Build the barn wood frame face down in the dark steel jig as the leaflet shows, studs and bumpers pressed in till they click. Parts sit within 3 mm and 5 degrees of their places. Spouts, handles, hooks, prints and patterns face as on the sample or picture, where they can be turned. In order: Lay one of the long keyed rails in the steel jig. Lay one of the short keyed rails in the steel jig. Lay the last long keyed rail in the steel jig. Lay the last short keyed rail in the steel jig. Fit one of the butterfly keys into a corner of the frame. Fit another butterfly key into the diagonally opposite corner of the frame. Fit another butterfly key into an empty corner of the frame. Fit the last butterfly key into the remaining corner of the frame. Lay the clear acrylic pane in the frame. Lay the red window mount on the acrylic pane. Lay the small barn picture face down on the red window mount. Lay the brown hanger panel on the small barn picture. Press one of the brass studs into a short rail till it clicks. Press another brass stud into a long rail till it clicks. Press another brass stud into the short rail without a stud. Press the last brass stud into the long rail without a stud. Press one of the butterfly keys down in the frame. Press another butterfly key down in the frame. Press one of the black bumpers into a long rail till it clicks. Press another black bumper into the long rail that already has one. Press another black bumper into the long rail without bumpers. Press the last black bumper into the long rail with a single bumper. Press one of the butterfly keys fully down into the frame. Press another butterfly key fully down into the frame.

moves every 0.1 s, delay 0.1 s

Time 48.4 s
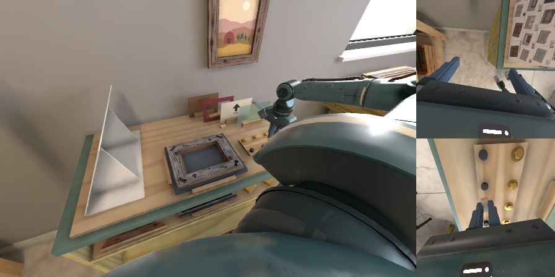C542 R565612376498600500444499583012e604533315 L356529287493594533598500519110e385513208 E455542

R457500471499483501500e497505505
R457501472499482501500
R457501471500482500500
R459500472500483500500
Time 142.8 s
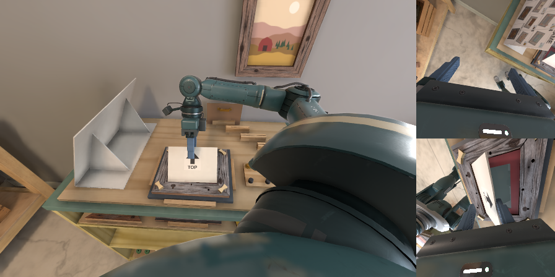C542 R487599343497592461504539592046e562554347 L356529287493594533598500519110e385513208 E455542

R501521514
R500519511
R500518508e498502500
R500516506
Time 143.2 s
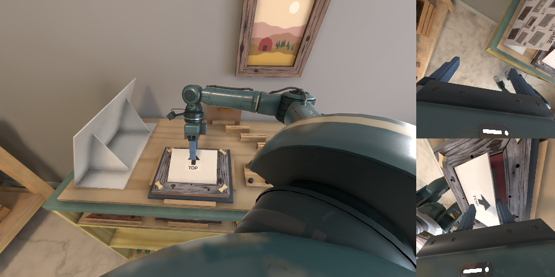C542 R487609349497592461504539592046e561557347 L356529287493594533598500519110e385513208 E455542

R500512506
R501507506
R501502506
R500500507
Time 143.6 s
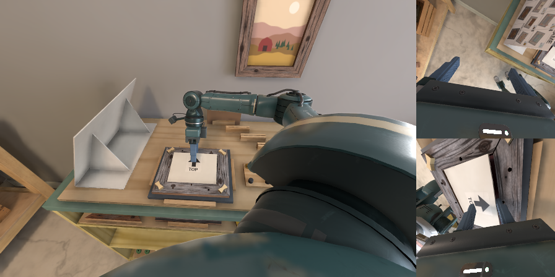C542 R487614352497592461504539592046e560558347 L356529287493594533598500519110e385513208 E455542

R500494505
R500486502
R500483501
R500485500
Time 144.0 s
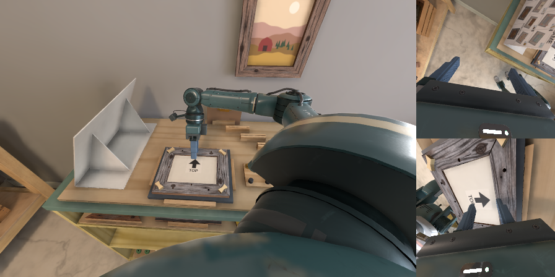C542 R487611354496592462504539592046e559557347 L356529287493594533598500519110e385513208 E455542

R500489500
hold
hold
hold
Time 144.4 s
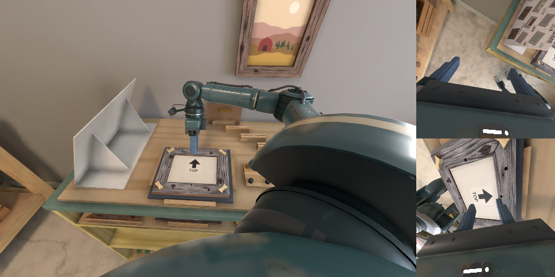C542 R487607354496592462504538592046e560556348 L356529287493594533598500519110e385513208 E455542

R502499504500500500471
R505497510501500500500
R508493519504500500500
R512491527506500500500
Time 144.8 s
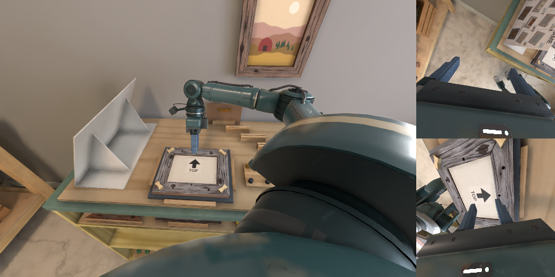C542 R488606356497593462504538592038e560555348 L356529287493594533598500519110e385513208 E455542

R516488536507500500500
R518486541508500499500
R519485543509500499500
R520486543509500499500
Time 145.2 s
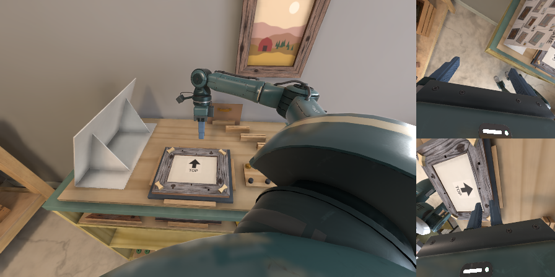C542 R494601371497596472504528596017e561552348 L356529287493594533598500519110e385513208 E455542

R520486544509500499500
R519486543509500499500e498489502
R519485543509500500500
R520485544509500500500
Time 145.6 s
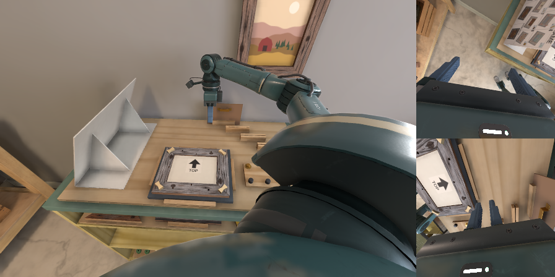C542 R502595390497599485505515599017e561548349 L356529287493594533598500519110e385513208 E455542

R519487544508500499500
R517490543508500499500
R513497539506500499500
R508502533504500499500
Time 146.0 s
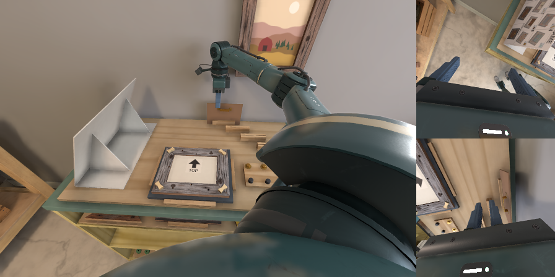C542 R511589409498600497505503600017e556545350 L356529287493594533598500519110e385513208 E455542

R503505523503500500500
R501506514
hold
hold
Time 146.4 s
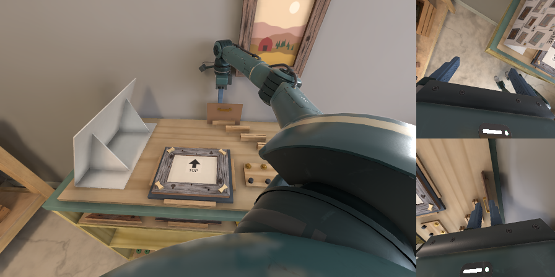C542 R513590420498600501505499600017e547544352 L356529287493594533598500519110e385513208 E455542

hold
hold
hold
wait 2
R500504501
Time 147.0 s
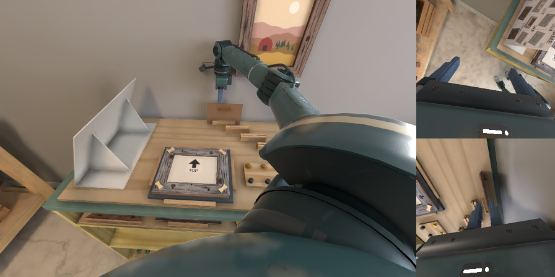C542 R513591420498600501505499600017e547544352 L356529287493594533598500519110e385513208 E455542

R500508501
R499512501
R499514500
R500513500
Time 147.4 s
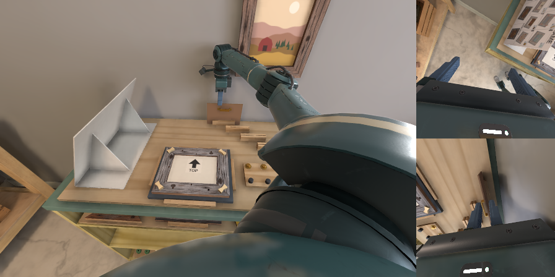C542 R513594421498600501505499600017e546545352 L356529287493594533598500519110e385513208 E455542

R500510500
R500505500
hold
hold
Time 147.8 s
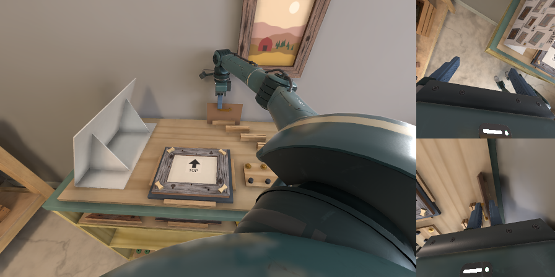C542 R513598421498600501505499600017e546547352 L356529287493594533598500519110e385513208 E455542

R500500500500500499483
hold
hold
hold
hold
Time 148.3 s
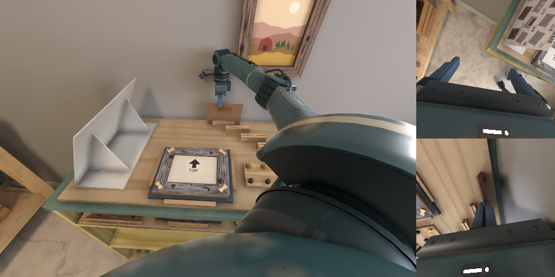C542 R513598421498600501505499600002e546547352 L356529287493594533598500519110e385513208 E455542

hold
R500494500
R500487500
R500476499
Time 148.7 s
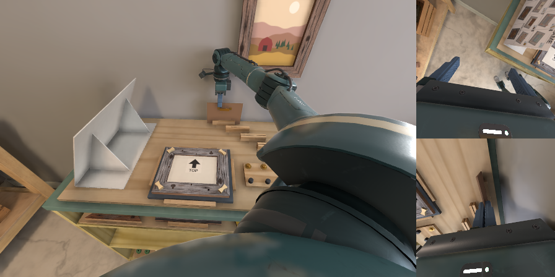C542 R513596421498600501505499600002e546547352 L356529287493594533598500519110e385513208 E455542

R499467495
R496467481499500500500
R491472466498499500500e528493496
R484483457496498500500
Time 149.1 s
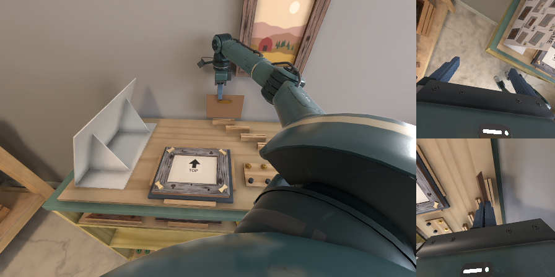C542 R512583415499600501505499600002e550543352 L356529287493594533598500519110e385513208 E455542

R479495454494497500500
R475502453493496500500
R473505453493496500500
R473505454493496500500
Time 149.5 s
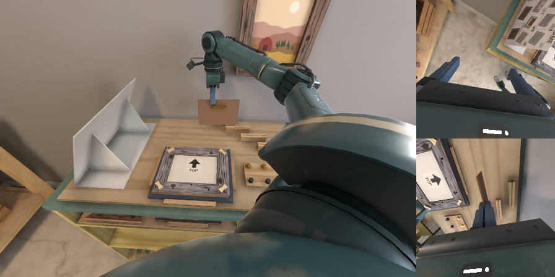C542 R503581395499600493500507600002e558543350 L356529287493594533598500519110e385513208 E455542

R473505454494496500500
R473506453494496500500
R473506453493496500500
R472505453493496500500e489504502
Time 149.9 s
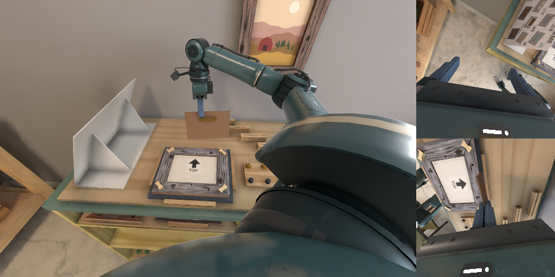C542 R492583375501599485494515599002e557546350 L356529287493594533598500519110e385513208 E455542

R472505454493496500500
R473505454493496500500
R474506455494496500500
R477506460495497500500
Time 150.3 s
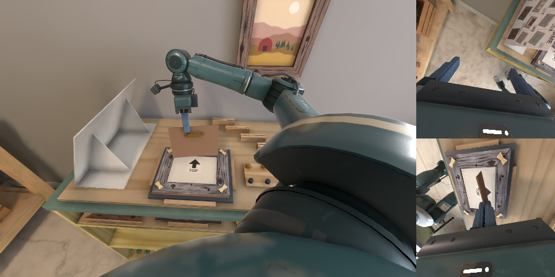C542 R480585354503597475488525596002e551549351 L356529287493594533598500519110e385513208 E455542

R481506468495498500500
R488507479
R494507490498499500500
R498505497
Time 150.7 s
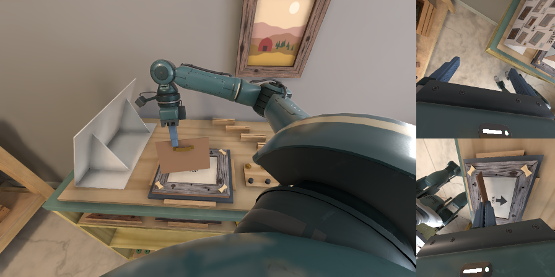C542 R473588342504595470485530594002e545553351 L356529287493594533598500519110e385513208 E455542

hold
hold
hold
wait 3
R505501500499500499500
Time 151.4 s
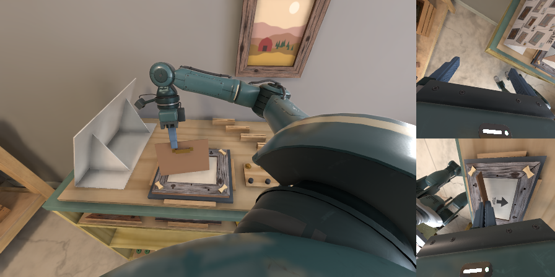C542 R473589342504595470485531594002e544553351 L356529287493594533598500519110e385513208 E455542

R510503500497500499500
R514506499495499499500
R514507499495499498500
R509507498497502498500
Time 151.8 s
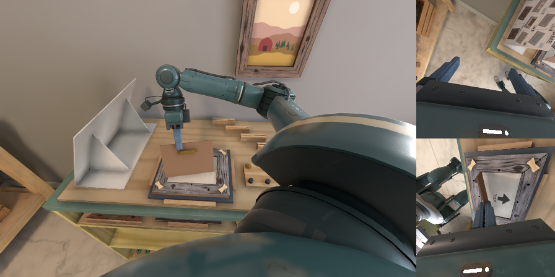C542 R477591342505593465485536592002e547554351 L356529287493594533598500519110e385513208 E455542

R505507497499505499500
R503505494499509500500
R503502492500513500500
R503500493500512500500
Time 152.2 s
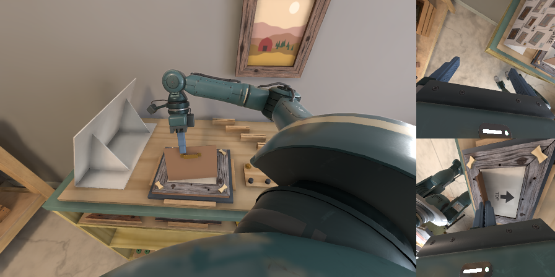C542 R480594340503593462495538592002e551555350 L356529287493594533598500519110e385513208 E455542

R503500495500508500500
hold
hold
R500500499
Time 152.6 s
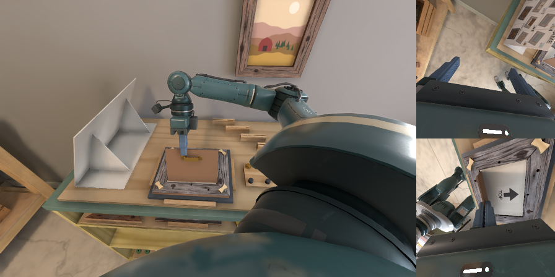C542 R480594338499593462504538593002e556554349 L356529287493594533598500519110e385513208 E455542

Re501496501
hold
hold
R500500500500500500522
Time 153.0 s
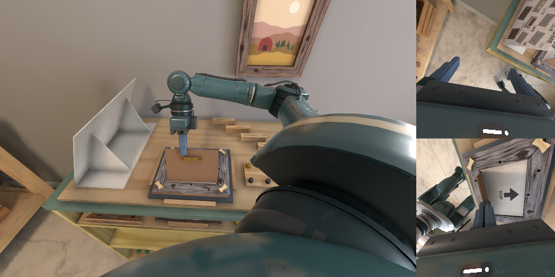C542 R480593338499593462504538593002e556553349 L356529287493594533598500519110e385513208 E455542

hold
hold
hold
hold
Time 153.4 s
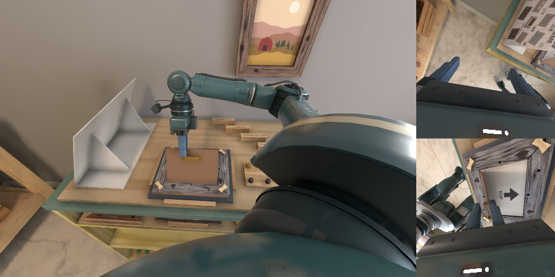C542 R480593338499593462504538593024e556553349 L356529287493594533598500519110e385513208 E455542

hold
R500500501500500500522
R500504505
R501508509
R501515515
R501521520
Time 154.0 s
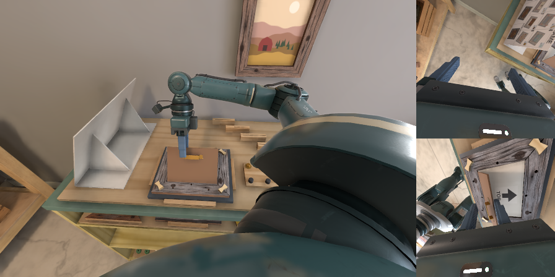C542 R480595340499593462504538592041e556554349 L356529287493594533598500519110e385513208 E455542

R501524519
R501523516
R501521512
R500519509
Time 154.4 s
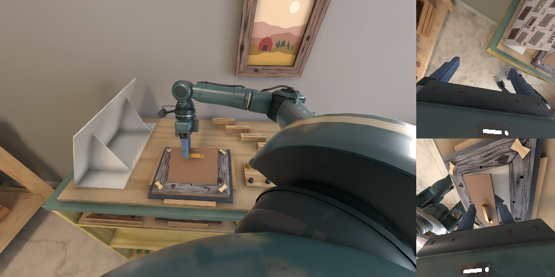C542 R481605348499592462504538592046e555556349 L356529287493594533598500519110e385513208 E455542

R500517507
R500515506
R500511506
R500505506
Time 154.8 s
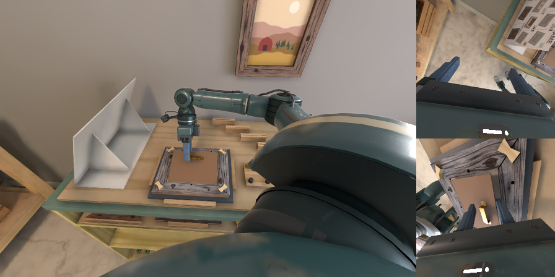C542 R481612351498592462504538592046e554559348 L356529287493594533598500519110e385513208 E455542

R501501506
R501498506
R500490504
R499484502
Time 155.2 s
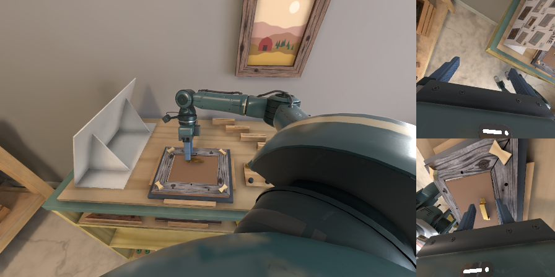C542 R481613354498593462504538592046e553559348 L356529287493594533598500519110e385513208 E455542

R500483501
R500486500
R500492499
hold
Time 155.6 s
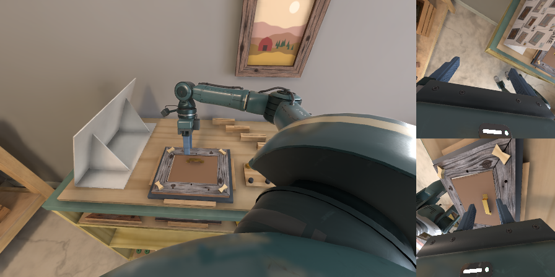C542 R481607355498593462504538593046e553557349 L356529287493594533598500519110e385513208 E455542

R500500500
hold
R500499500
R501496500
R503492500500500500481
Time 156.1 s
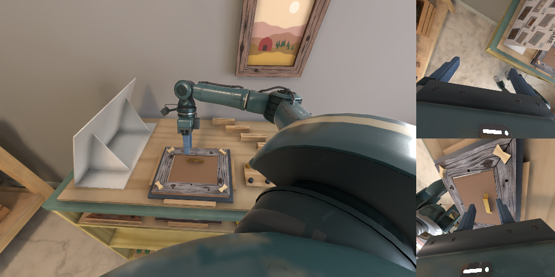C542 R481606354498593462504538593046e553557349 L356529287493594533598500519110e385513208 E455542

R514494498503500500500
R527499497505501500500
R539503496507501500500
R545506495508500500500
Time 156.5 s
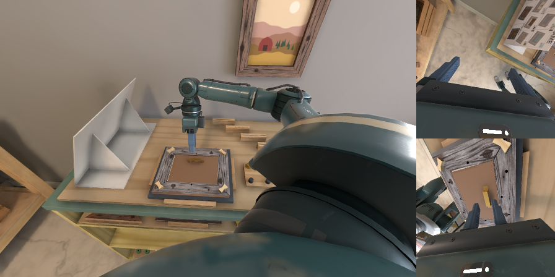C542 R487604354498594466504534594027e560555348 L356529287493594533598500519110e385513208 E455542

R547508494509500500500
R547508494509500499500
R547508494508500499500
R547509494508500500500
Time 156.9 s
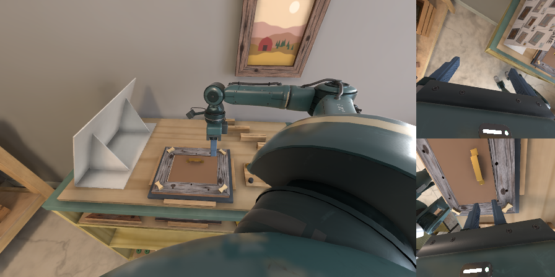C542 R507607352498598479505521598027e580547340 L356529287493594533598500519110e385513208 E455542

R547508495509500500500
R546508494508500500500
R540507495507500500500
R533506496506500499500e517479476
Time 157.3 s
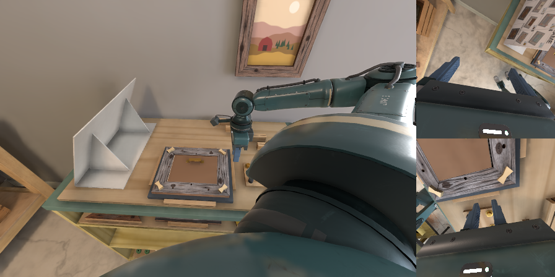C542 R528611349498600492505508600027e595532327 L356529287493594533598500519110e385513208 E455542

R522504497504500499500
R513502499503500500500
R507501500
hold
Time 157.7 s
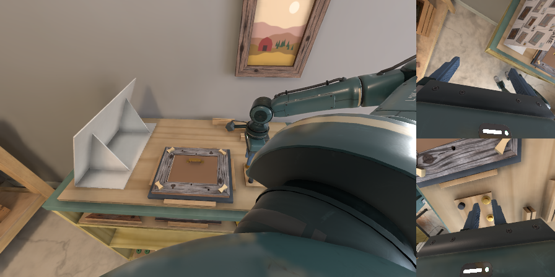C542 R538614348498600499506501600027e601526319 L356529287493594533598500519110e385513208 E455542

hold
hold
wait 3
R499504500
R499508500
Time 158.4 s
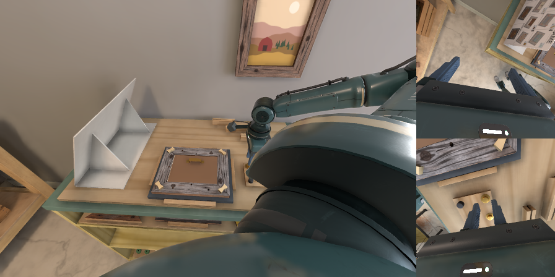C542 R539614348498600500506500600027e601525318 L356529287493594533598500519110e385513208 E455542

R500513500
R500515500
R500513500
R500509500
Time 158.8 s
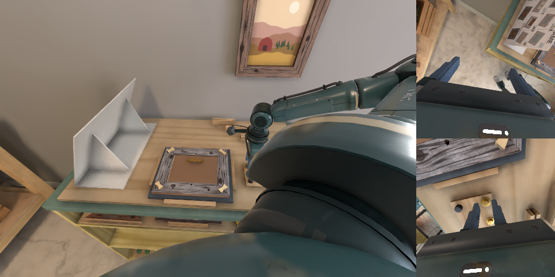C542 R539619348498600500506500600027e600527321 L356529287493594533598500519110e385513208 E455542

R500505500
hold
hold
R500500500500500500473
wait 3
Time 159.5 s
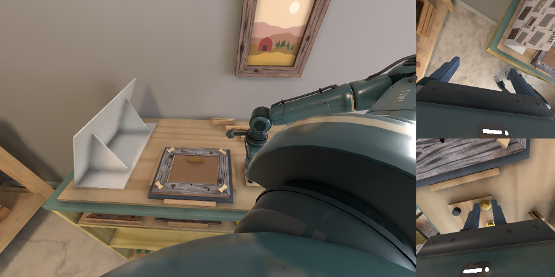C542 R539621348498600500506500600027e599528322 L356529287493594533598500519110e385513208 E455542

hold
hold
hold
hold
hold
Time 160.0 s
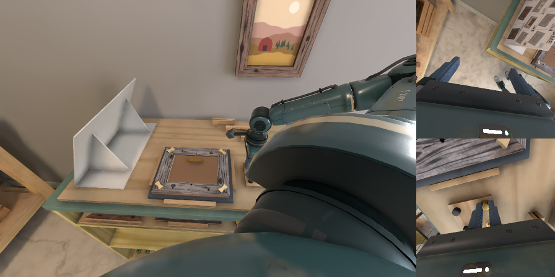C542 R539621348498600500506500600014e599528322 L356529287493594533598500519110e385513208 E455542

hold
R500494500
R498488500
R487484499
R475483499
